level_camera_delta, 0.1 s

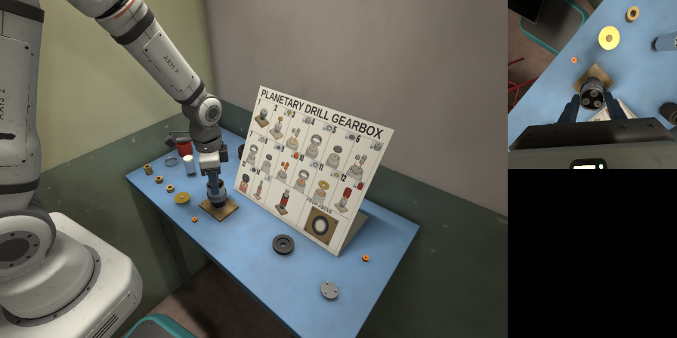R -123 493 551, 0 100 0, -13 0 99, 48. Base. Camera 593, -2 63 78, 100 3 0

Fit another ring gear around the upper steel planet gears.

R500500500500500500515 B500500500
